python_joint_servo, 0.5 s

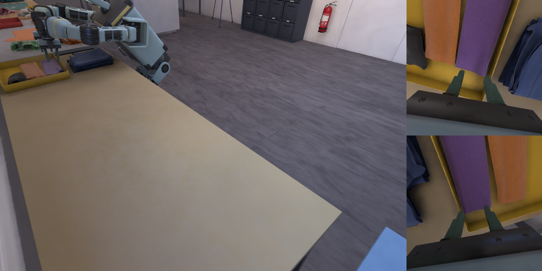R joints 140 28 -96 90 -84 87 -27, 584 -123 100, 15 0 -99, 99 -1 15, 45. L joints 136 27 -89 88 -88 93 -28, 588 121 102, 14 0 -99, -99 -1 -14, 45. Torso joints 276. Base. Camera 732 1857 626, -49 -62 -61, -79 61 0
right.servo_j([2.451, 0.485, -1.670, 1.576, -1.462, 1.525, -0.479])
right.gripper.move(0.045)
left.servo_j([2.370, 0.469, -1.552, 1.542, -1.534, 1.616, -0.491])
left.gripper.move(0.045)
torso.move(0.276)
base.move(0.000, 0.000, 0.000)

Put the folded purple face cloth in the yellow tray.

right.servo_j([2.496, 0.458, -1.637, 1.485, -1.427, 1.589, -0.539])
right.gripper.move(0.055)
left.servo_j([2.418, 0.435, -1.520, 1.444, -1.498, 1.674, -0.552])
left.gripper.move(0.055)
